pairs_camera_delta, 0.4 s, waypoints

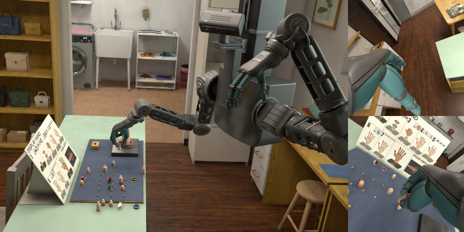R -276 144 1899, -8 95 31, -99 -5 -11, 10, tips 15 34 124, 24 59 126, 6 61 125, -10 42 56. L 205 -48 1036, -7 93 35, 89 -10 44, 96, tips 15 12 123, 21 -106 124, 4 -106 125, -13 -107 122. Base. Camera 980, 7 -93 -35

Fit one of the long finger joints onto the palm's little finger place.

R: position x=+5 y=-91 z=+71 rotation rx=-3.2 ry=-0.2 rz=-0.2 grip=-10 thumb thumb_x=+1 thumb_y=+7 thumb_z=-2 index index_x=-1 index_y=-4 index_z=-2 middle middle_x=+0 middle_y=-3 middle_z=-1 ring ring_x=+0 ring_y=+1 ring_z=-1 | L: position x=+0 y=+0 z=+0 | base forward=+0 left=+0 turn_left=+0.0
